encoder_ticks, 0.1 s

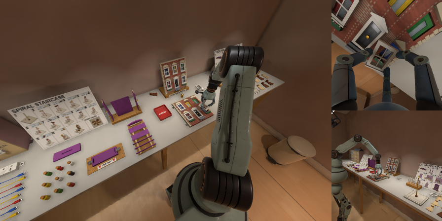R joints 44 46 87 4 44 26, 405 -394 83, -1 1 -100, 30 -95 -1, 55, tips 0 -44 147, 27 16 146, -27 16 147. Torso joints 318. Base. Camera 35 173 745, 55 -31 -78, -49 -87 0
2545,2576,3041,2096,2547,2339,55,0,-44,147,27,16,146,-27,16,147,318,0,0,2048

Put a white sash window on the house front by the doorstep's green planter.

2566,2617,2993,2101,2550,2496,40,0,-36,146,23,11,146,-25,13,146,318,0,0,2048
